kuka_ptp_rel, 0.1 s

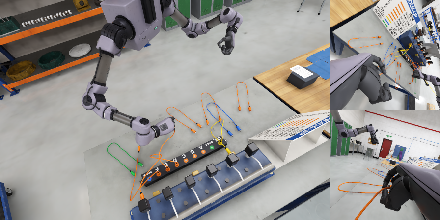R joints -11 53 99 117 -64 -60, 370 -327 93, -7 54 -84, 58 70 41, 0, tips 16 38 108, 21 51 109, 5 45 62, -12 43 56, -28 40 51. L joints 20 32 108 92 -100 69, 454 201 273, -48 -86 -19, -68 23 70, 12, tips 15 -27 108, 23 -66 109, 5 -43 74, -11 -40 66, -27 -37 59. Torso joints 500. Base. Camera 699 -724 893, -41 46 -79, 85 52 -13

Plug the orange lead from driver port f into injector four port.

R: PTP_REL {A1 0.52, A2 -2.52, A3 -0.61, A4 -3.41, A5 1.49, A6 0.22}
L: PTP_REL {A1 0.06, A2 -0.02, A3 -0.05, A4 -0.02, A5 -0.03, A6 -0.01}
L: GRIP(12.1)
